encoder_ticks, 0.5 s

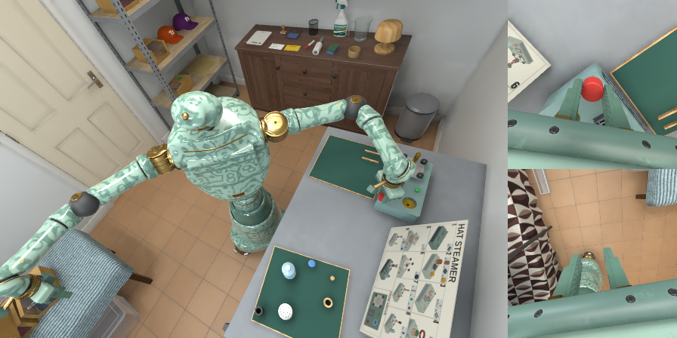R joints 114 63 -95 41 -140 130 -35, 461 -645 277, 0 0 -100, -57 -82 0, 32. L joints 72 93 -73 93 122 -101 119, 354 584 134, 0 -1 -100, -100 3 0, 29. Torso joints 371. Base. Camera 721 163 1072, -58 -5 -81, 18 96 -19
3340,2769,968,2516,453,3523,1651,32,2866,3108,1218,3102,3440,904,3401,29,371,0,0,2048

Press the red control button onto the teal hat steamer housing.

3340,2770,967,2518,453,3523,1652,32,2833,3104,1199,3004,3425,970,3334,20,371,0,0,2048
